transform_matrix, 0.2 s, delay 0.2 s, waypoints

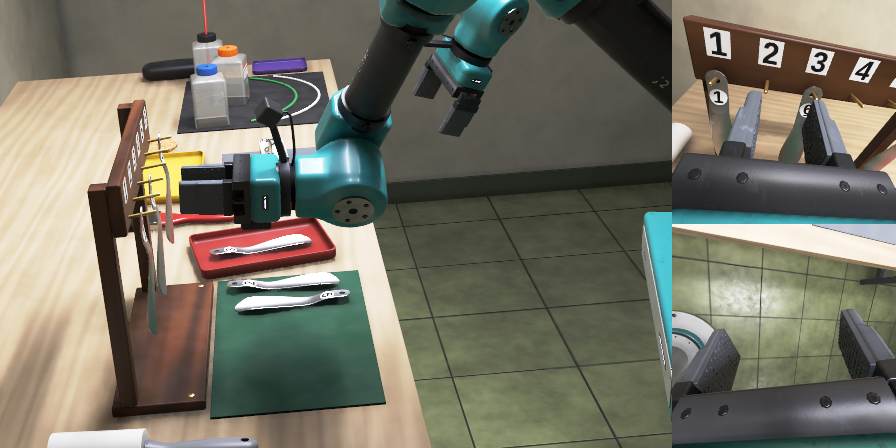R 472 -314 964, 48 -10 -87, 46 -82 34, 94. L 712 232 1040, 97 24 5, 24 -97 0, 41. Camera 308 1402 1512, 18 -90 -40, -98 -17 -6
right matrix: 0.749 0.461 0.476 0.472 0.565 -0.820 -0.095 -0.314 0.346 0.340 -0.874 0.964; gripper: 0.094
left matrix: -0.051 0.240 0.969 0.712 -0.016 -0.971 0.240 0.232 0.999 -0.003 0.053 1.040; gripper: 0.041

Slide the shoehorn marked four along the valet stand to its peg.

right matrix: 0.749 0.461 0.476 0.472 0.565 -0.820 -0.095 -0.314 0.347 0.340 -0.874 0.964
left matrix: -0.051 0.240 0.970 0.739 -0.016 -0.971 0.239 0.136 0.999 -0.004 0.053 1.046
